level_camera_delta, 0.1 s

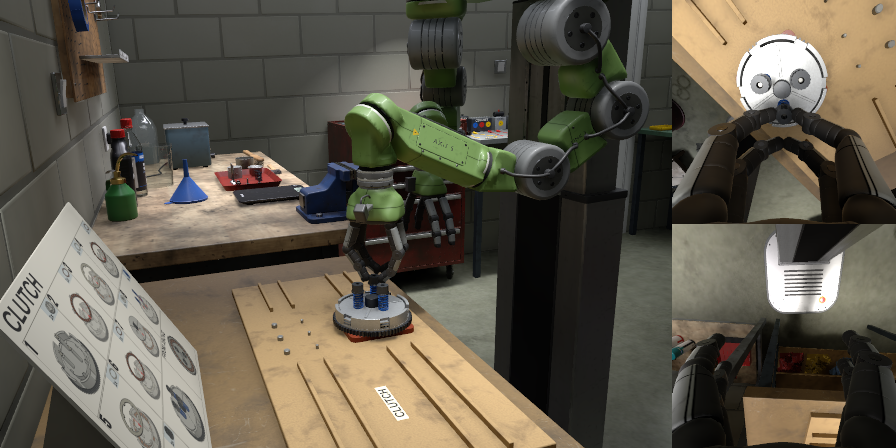R 197 374 1285, 0 100 0, 38 0 -93, 126, tips 18 -74 147, 18 74 147, -18 74 147, -18 -74 147. L 58 338 934, 0 100 0, -93 0 37, 14, tips 19 15 146, 18 -15 146, -18 -6 144, -18 6 143. Base. Camera 430, -1 26 97, 100 4 0

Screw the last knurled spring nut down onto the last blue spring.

R500500500 L504499497500533500486t500498499i500504499m500501499r500499499 B500500500
